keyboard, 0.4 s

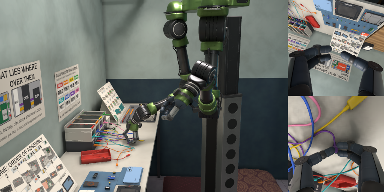R -114 727 1788, -20 97 -10, 77 9 -64, 3, tips 0 -10 129, 12 10 131, -12 10 131. L 63 337 1093, -68 68 28, -13 26 -96, 20, tips 0 19 129, 12 -18 130, -12 -18 131. Base. Camera 735, -1 23 97, 100 3 0

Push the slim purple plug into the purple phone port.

R> a23 r62 w12 e13 x3 thumb 0 2 -2 index 0 -1 -1 middle 0 -1 -1 L> x1
